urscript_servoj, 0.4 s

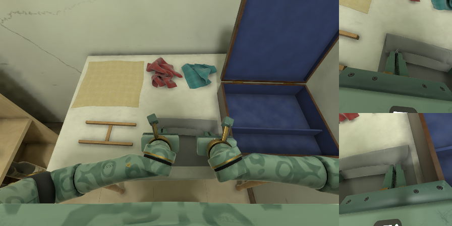R joints 36 41 -84 127 23 -104 119, 377 -139 24, 69 0 -73, -1 -100 0, 6. L joints 28 18 -75 114 18 -110 110, 389 27 23, 70 -1 -72, -1 -100 0, 6. Torso joints 344. Base. Head 0 58. Camera 133 0 566, 53 0 -85, 0 -100 0
servoj([0.6278, 0.7078, -1.4646, 2.2203, 0.3939, -1.8142, 2.0771]) # right
rq_move(241) # right
servoj([0.4837, 0.3065, -1.3049, 1.9896, 0.3174, -1.9274, 1.9144]) # left
rq_move(241) # left
set_torso([0.344])
set_base([0.000, 0.000, 0.0000])
set_head([0.0007, 1.0125])

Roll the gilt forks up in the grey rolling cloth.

servoj([0.6284, 0.7077, -1.4648, 2.2186, 0.3937, -1.8120, 2.0765]) # right
rq_move(185) # right
rq_move(244) # left
